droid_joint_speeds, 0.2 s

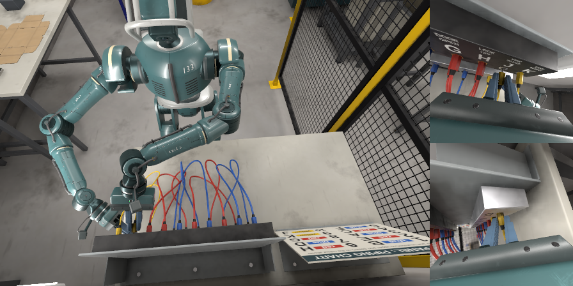R joints 73 48 -87 77 134 -27 10, 639 -173 76, 53 71 -46, 0 -54 -84, 14. L joints 99 -6 -88 57 67 -69 72, 633 -117 225, 62 -18 -76, -1 -97 22, 14. Torso joints 378. Base. Camera 746 132 887, -49 1 -87, 6 100 -2

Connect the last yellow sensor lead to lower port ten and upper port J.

[-0.01, -0.02, 0.01, -0.04, 0.01, -0.02, -0.02, 1.00, -0.04, -0.12, -0.02, -0.31, -0.07, 0.11, -0.09, 1.00, 0.000, 0.000, 0.000, 0.00]
